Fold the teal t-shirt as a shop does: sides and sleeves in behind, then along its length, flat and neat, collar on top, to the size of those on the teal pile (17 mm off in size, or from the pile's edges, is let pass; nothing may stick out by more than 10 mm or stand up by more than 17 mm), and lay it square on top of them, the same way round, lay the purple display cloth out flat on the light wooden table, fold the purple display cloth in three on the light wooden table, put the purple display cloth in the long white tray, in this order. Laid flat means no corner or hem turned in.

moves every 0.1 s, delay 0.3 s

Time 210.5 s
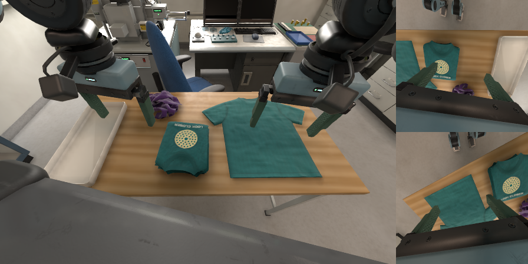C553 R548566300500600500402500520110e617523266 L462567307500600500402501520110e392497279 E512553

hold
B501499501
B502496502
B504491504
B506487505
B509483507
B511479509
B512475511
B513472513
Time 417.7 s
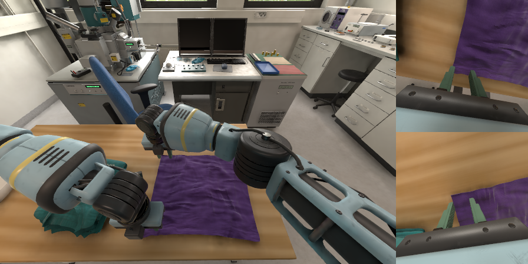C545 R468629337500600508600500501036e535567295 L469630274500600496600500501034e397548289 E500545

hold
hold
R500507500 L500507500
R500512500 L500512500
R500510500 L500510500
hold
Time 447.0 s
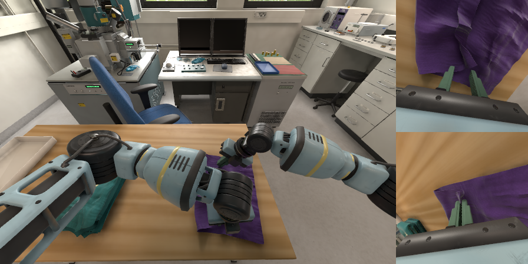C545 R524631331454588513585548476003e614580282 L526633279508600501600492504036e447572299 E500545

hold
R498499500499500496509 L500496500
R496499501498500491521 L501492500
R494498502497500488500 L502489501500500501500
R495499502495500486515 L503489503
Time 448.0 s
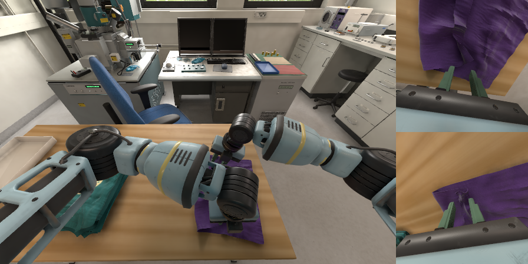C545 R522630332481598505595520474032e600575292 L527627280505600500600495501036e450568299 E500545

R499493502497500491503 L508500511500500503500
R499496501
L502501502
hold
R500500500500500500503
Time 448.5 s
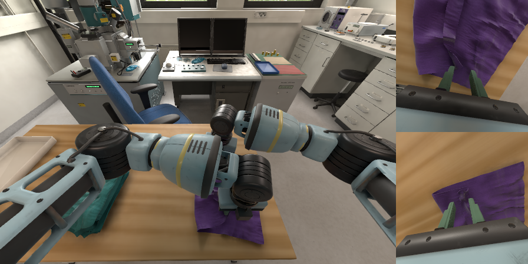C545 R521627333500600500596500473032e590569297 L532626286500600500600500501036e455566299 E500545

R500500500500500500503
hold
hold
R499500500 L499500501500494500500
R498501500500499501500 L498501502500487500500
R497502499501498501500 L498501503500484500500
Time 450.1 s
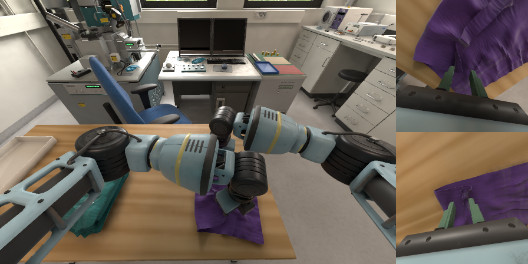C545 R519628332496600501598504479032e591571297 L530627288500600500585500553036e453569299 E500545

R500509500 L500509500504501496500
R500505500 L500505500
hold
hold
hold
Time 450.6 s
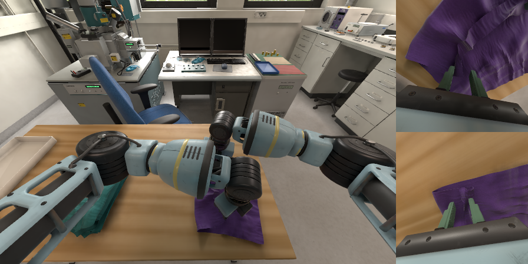C545 R519633332495600501598505479032e590573296 L530632289504600503582495557036e451572298 E500545

hold
R501501500500500501492 L499500499500500499495
R502501500501500502490 L498500498500500499490
R503501499501500502500 L497500498
R503501499500500502494 L498500498501500500495
R503501499 L498500499
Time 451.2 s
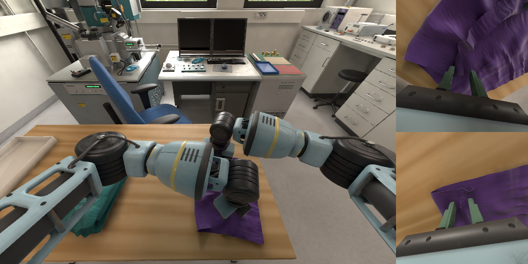C545 R519633332494600502598506479022e592573296 L530633288505600503582494557026e451573298 E500545

R503501500500500500497 L498500499500500500495
R503501500 L498500499
R502501500500500500497 L498500499499500501495
R503501499500500499500 L498500499
R503501499499500498497 L498500499499500501496
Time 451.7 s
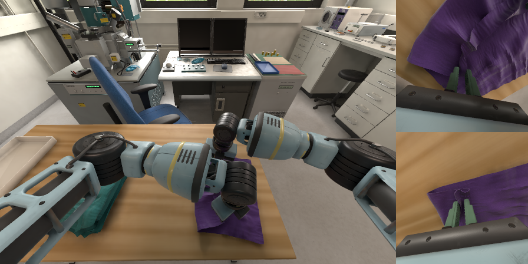C545 R521633332493600502598508479013e594573295 L528633288505600504582494557016e450573298 E500545

R502501500499500497500 L498501499499500502500
R502501500499500496495 L498501499498500502495
L498500498498500502500
R502500499 L498500499499500502500
R501500499500500499500
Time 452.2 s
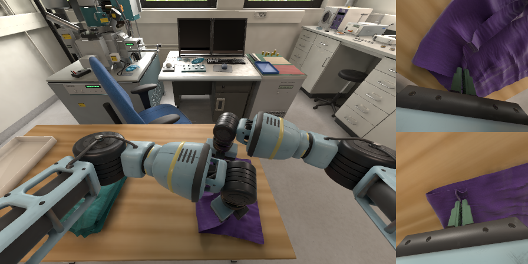C545 R522633332497600501598503479002e593573296 L527633287502600501582498557002e450573298 E500545

hold
hold
hold
R500498500 L500498499
R500495500 L500496498
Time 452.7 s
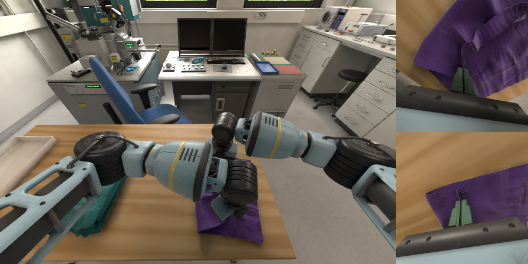C545 R522633331498600501598502479002e592573296 L527633287500600501582499557002e450572298 E500545

R500493501 L499494498
R500492501 L499493498499501500500
R499491500500499500500 L498492498499502500500
R498490500 L497491497500503500500
R497489501500498500500 L495490496500504500500
R496489501 L494490496500504501500
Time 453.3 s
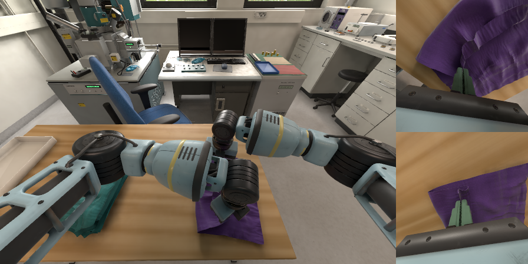C545 R522630331498600501598502479002e593571296 L527630286500600500582500557002e450571299 E500545

R495488501499498500500 L493489495500505501500
R494488501500497500500 L491489494500507500500
R492487502500497499500 L489488493500508500500
R490487501500497499500 L488487493500509500500
R489486501500496500500 L487487493500510500500
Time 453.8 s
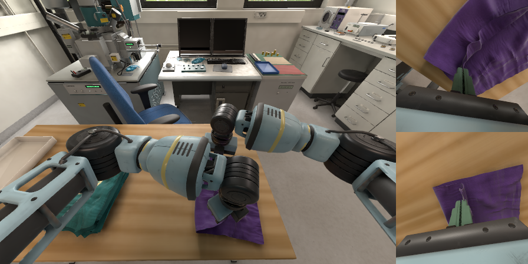C545 R520624332498600500598502483002e591568298 L523624283500600500587500550002e447568300 E500545

R489487502500496500500 L486488492499511500500e489489503
R488487502500496500500e488490505 L485488492500512500500
R487488502500496499500 L484488492500512500500
R487487502500495500500 L484488493500512500500
R487489502500495500500 L484490492499512501500
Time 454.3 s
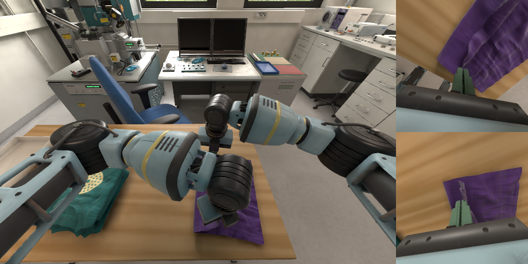C545 R515617332499600500599501489002e585564300 L517617279500600500594500533002e441563301 E500545

R488489502500496500500 L485490493500512501500
R488491502500496499500 L486491493500511500500
R489492502500496499500 L487492494500510500500
R491493501500497500500 L488493495500509500500
R495496501500498500500 L493496496
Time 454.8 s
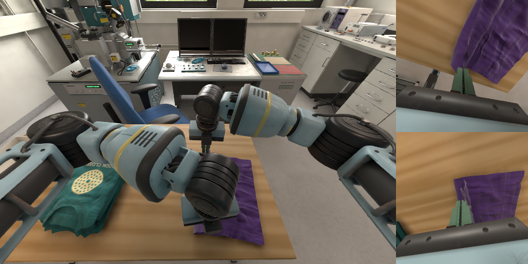C545 R508611334500600500600500497002e578561302 L508612275500600500599500511002e435559301 E500545

hold
R500500501
hold
hold
hold
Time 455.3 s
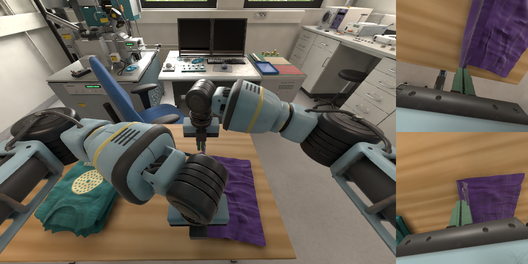C545 R505609334500600500600500501002e575559302 L504610274500600501600500502002e432558301 E500545

R494500502501500501500 L495500500498500501500
R488500502502500501500 L488500501
R482500503502500501500 L483500501497500501500
R479500503503500501500 L480500502497500502500
R476500503503500502500 L477500503497500502500
R475500503503500502500 L475500502497500502500
R473500504503501502500 L473500502497500502500
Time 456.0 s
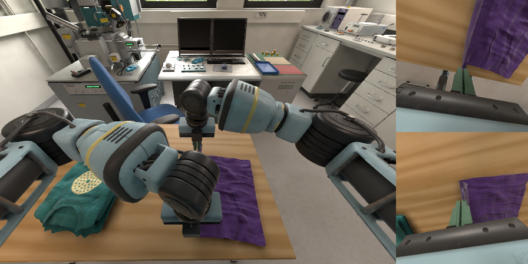C545 R499609334499600501600501501002e570560303 L499609274499600498600501501002e425558300 E500545

R471500504504501502500 L472500503497500502500
R471500504504500503500 L471500503496500503500
R471500503503499503500e477496498 L472501503496500503500
R472500503503500502500 L473500503497500502500
R473499504504500502500 L474500503497500502500
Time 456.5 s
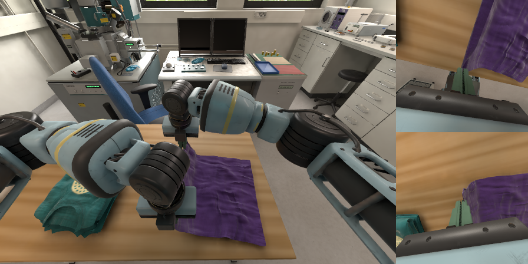C545 R485609336495600507600505501002e558560302 L485609276495600493600505501002e410558296 E500545

R476500503503500502500 L476500503497500502500
R479500503503500502500 L479500502497500502500
R482500503 L482500502498500502500
R485500502502500501500 L485500501498500501500
R491500501 L491500500
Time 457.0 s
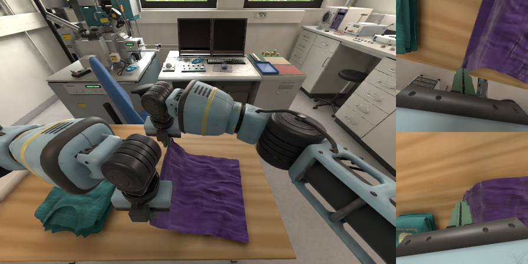C545 R471609337492599512600508501002e546558300 L471610278492599487600508501002e398558289 E500545

R497500501
L501500500500500501500
hold
hold
hold
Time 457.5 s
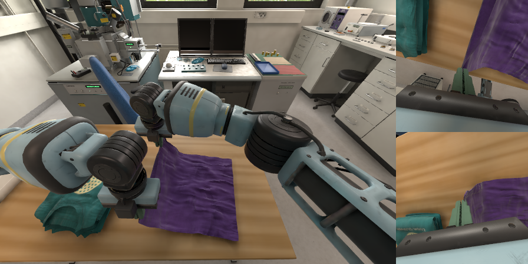C545 R465609338490599514600510501002e542558299 L466610278491598485600510501002e394558287 E500545

hold
hold
R505501499500500501500 L505500499500500501500
R511501498500500503500 L510501498501501502500
R518502497499501505500 L515502497501502504500
R522503496498501506500 L519503496502502506500e531497518
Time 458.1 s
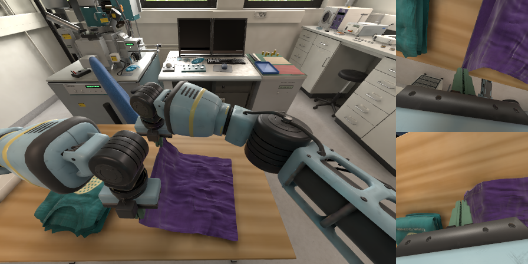C545 R466609337490599514599510501002e543558299 L467610278490598485599511501002e395558288 E500545

R525505496498501506500 L521504496502502506500e536496518
R526505495498501507500 L522505496503502506500e539491517
R526506495498501507500e540510501 L522506496503502507500e541487516
R526508495498500507500e539510498 L523508495503502507500e543491513
R526510495498500507500 L522510495502502507500e541498510
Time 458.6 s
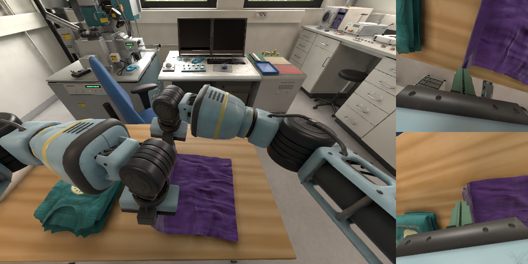C545 R478610336480597512598520499002e561563302 L477611276480597490598520498002e412555296 E500545

R525512495497501508500 L521512496502503507500e542498507
R523516495497501508500 L520514496503503506500e541493505
R521516496498501507500 L519516497503502506500e538495503
R519519495498501506500 L516518497503502506500
R516519497498501507500 L514519497503502506500
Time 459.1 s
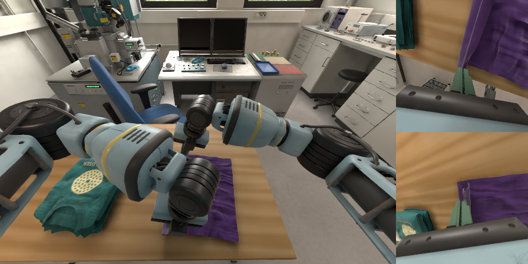C545 R491616333467594508594533497002e580570299 L488617274467594496594533495002e434552302 E500545

R513520498498501507500 L512520498502503506500
R511519498498501506500 L509519498502503506500
R507516498499500505500 L506516499502502505500
R504513499499500504500 L504513499502501504500
R502509500 L502509500
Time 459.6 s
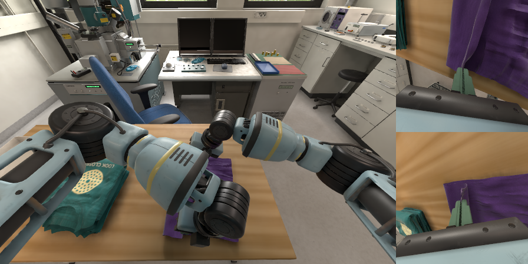C545 R499626332456590505590544493002e592579294 L495627273456590502589544493002e451557301 E500545

R501506500500501502500 L500506500501501501500
R500503500
L500501500500500500500
L500500500
hold
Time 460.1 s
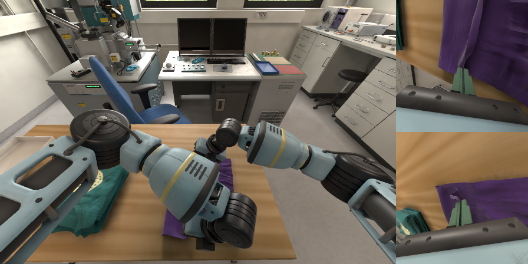C545 R500631331452588505587548492002e595583291 L496632272452588505587548492002e455559300 E500545

hold
hold
R502500500500500503500 L502500500500500503500
R503501500500500506500 L503500500501500507500
R505501499501500509500 L505500499501500510500
R506500499501500511500 L505500499501500511500
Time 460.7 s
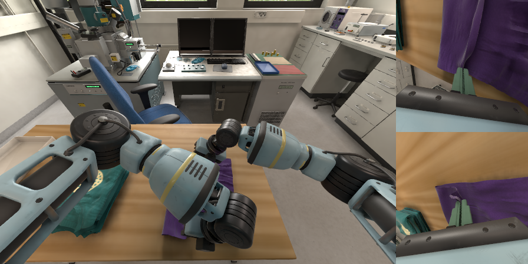C545 R501630332451587505587549492002e595583291 L497632272451587504587549493002e456559300 E500545

R506501499501500511500 L505501499501500511500
R506501500501500511500 L505501499501500511500
R505501499501500510500 L505501500501500510500
R504501499501500508500 L504500500501500508500e512508494
R502501500501500505500 Le505507497
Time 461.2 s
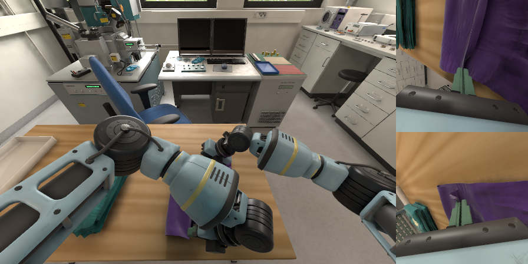C545 R504631331436576506576565493002e603588284 L499632272435576506576565494002e468562297 E500545

hold
hold
hold
hold
hold
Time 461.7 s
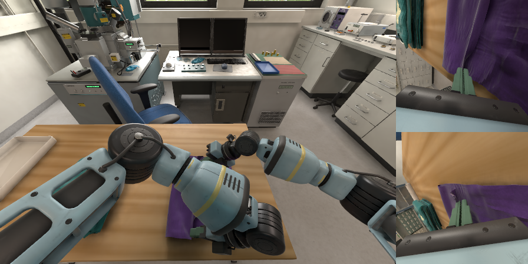C545 R505631331430571506571571494002e606590281 L500632272430571506571570494002e471564295 E500545

Le498507499
Le495513499
Le495513499
R499499500500500500511 L499500500500500501511
R497496500 L497497500
R499496500 L499497500500500500500e501492501
R507499499 L506499500
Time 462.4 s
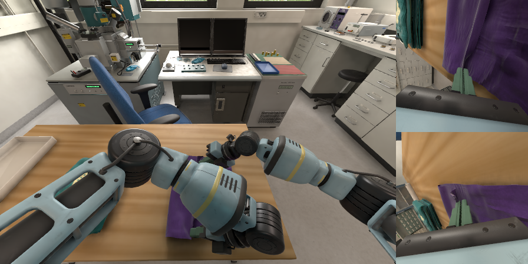C545 R505631331430571506571570494002e606590282 L500632272430571506571570494002e470568295 E500545

R515499499499500497500 L515499499500500497500
R519498498499500491500 L520497497499500491500e504494500
R518495498499500487504 L518496498499500487504e499486504
R514494499499500488500e502482509 L513495499499500488500e496484505
R512494500499500489500 L511494500499500490500e495487504
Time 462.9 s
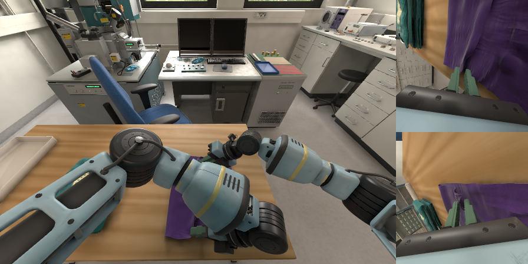C545 R508630331432573506573568493013e608588282 L503631272432573506573568494013e472566295 E500545

R513493500499500489500 L513493500499500489500
R515494499498500488505 L515493499499500487505
R517493501498500486500 L517493499498500486500
R519493501498500485504 L519494500498500485504
R521494501498500484500 L521495501499500484500
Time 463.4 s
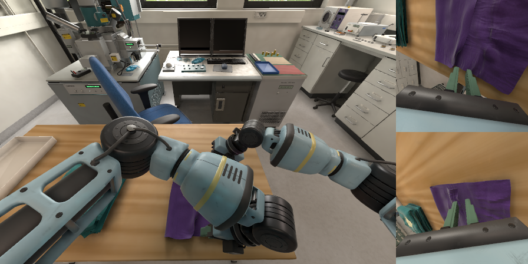C545 R516627330450586505586550493022e608579286 L511628271450586505586550493021e469560297 E500545

R522495502498500484504 L522496501499500484504
R522497503498500484500 L523497501498500485500
R522499503499500485503 L522499502498500485503
R521500503499500486500 L521500502499500486500
R519500503499500488503 L519500502499500488503
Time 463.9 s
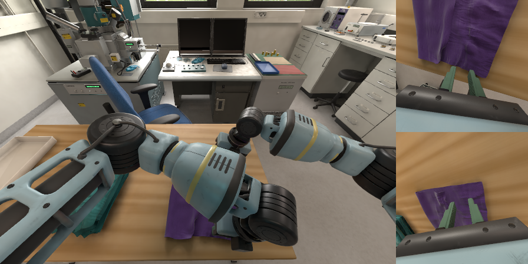C545 R527624331476597502597524491030e606571290 L522625272476597502597524492030e464560298 E500545

R517501503499500490500 L517501502499500490500
R512501503499500493500 L513501502500500493500
R505501501 L506501501500500496500
L502500500
hold
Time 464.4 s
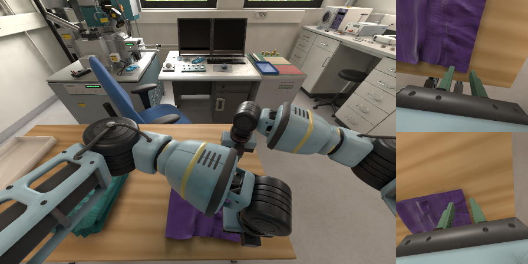C545 R537624333498600501600502491036e604568292 L532625273498600500600502492036e461563299 E500545

R500500500
R500503501500499500500 L501504499500499501500
R500510502500497501500 L504511498500497502500
R499516502500496501497 L506516497500497502497e509504497
R500516501500497501500 L505516498500497501500
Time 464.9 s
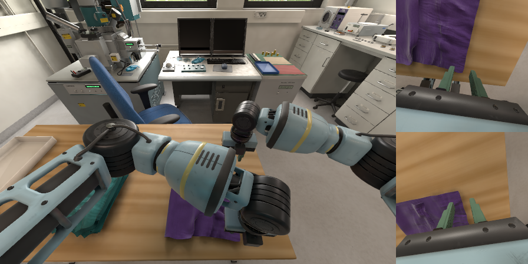C545 R538624333500600500600500491036e604568292 L534625273500600500600500492036e461564298 E500545

R499510501 L502511499
R500504500 L501505500
R500501500
L500500500
hold
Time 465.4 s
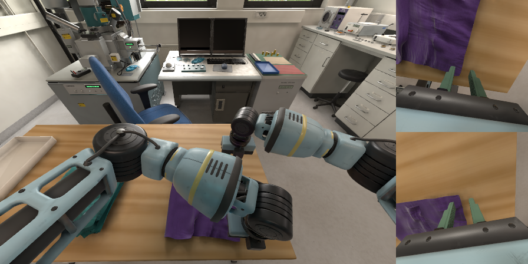C545 R537630334498600500600502496033e603571292 L535631272498600500600502496033e464566297 E500545

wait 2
R500506500 L500506500
R500512500e499502500 L500512500
R500510500 L500509500
L500503500
hold
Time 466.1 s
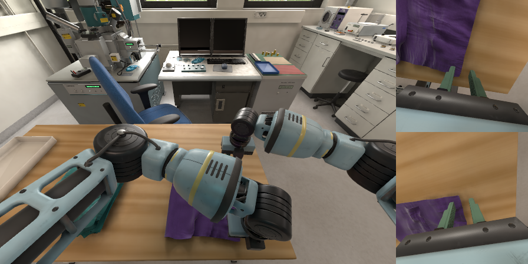C545 R538632334498600500600502496033e603572292 L536633272498600500600502496033e464567297 E500545

R500501500
R500501500500500500495 L500502500500500500495
R498501500 L498502500
R497502500500500501493 L497502500500500501489
R497502500500500502500 L496502501500500502500
R497502500500500503495 L497502501500500503495
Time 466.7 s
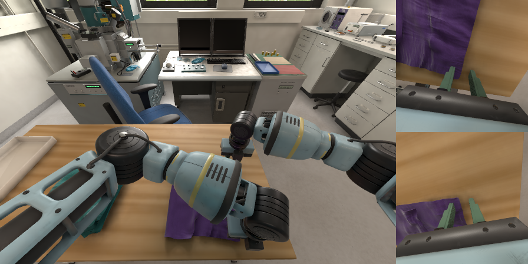C545 R537634334498600500600502496028e603571292 L536634272498600500600502496028e464567297 E500545

R496502500500500503500 L496502500500500503500
R497502500500500502497 L497502500500500502497
R498502500 L496502500
R498502500500500500496 L496502500500500501495
L497502501500500500500
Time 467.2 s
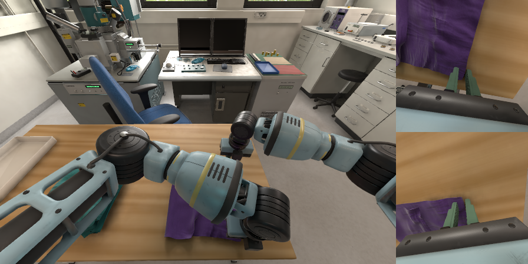C545 R535634334494600501600506496014e603572291 L534634272494600500600506496015e465567297 E500545

R498502500500500498496 L497502501500500498497
R497501500499500497500 L497502501
R497502500499500497500 L497502500500500498500
R498502500 L498502500
hold
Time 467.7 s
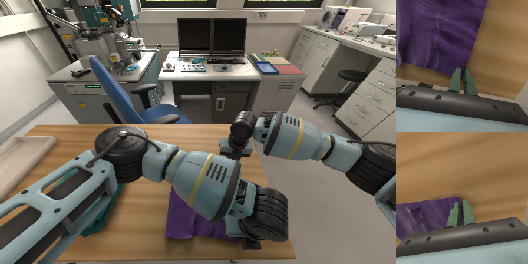C545 R535634334495600501600505496008e602572292 L533634272495600501600505496009e463567297 E500545

hold
R499501500500499499494 L499502501499500492500
R498501500 L499502501499500484500
R498501500500500499500 L499501501499500482500
L499502501499500483500
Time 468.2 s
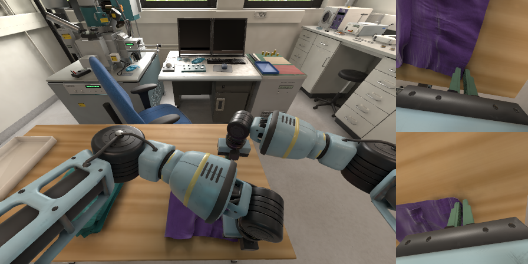C545 R534634334497600500600503496006e601572293 L533634272498600501600502496009e460568298 E500545

L498503500499500489500
L498503500500500497500
L498504500500500505500
L499504500500500509500
L499503500500500507500
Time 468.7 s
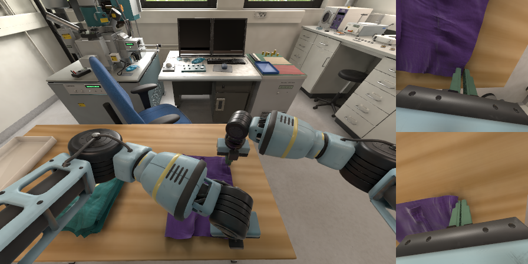C545 R534633334498600500600502496001e600572293 L532633272524597499597476496007e447571299 E500545

L499503500
hold
hold
L503502500500500505511
L506501500501499509523
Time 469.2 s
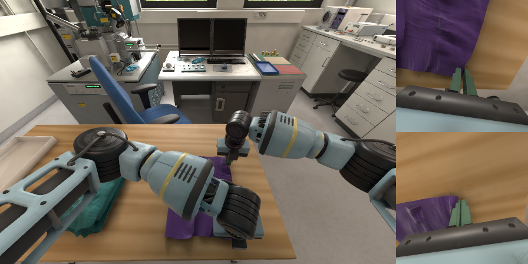C545 R534633334498600500600502496001e600572293 L532634272515599499599485496007e451570299 E500545

L508498500501499512500
L507496499500500513505
L505495499500500509500
L503496500500500505500
hold
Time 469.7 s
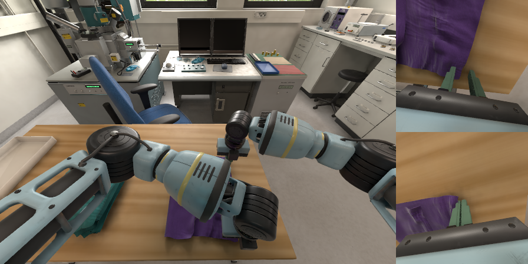C545 R534633334498600500600502496001e600572293 L535633272500600500600500496032e462567297 E500545

hold
L500500500
hold
L499500500500500500497
L497503500500500500497
L495506499
L496507499
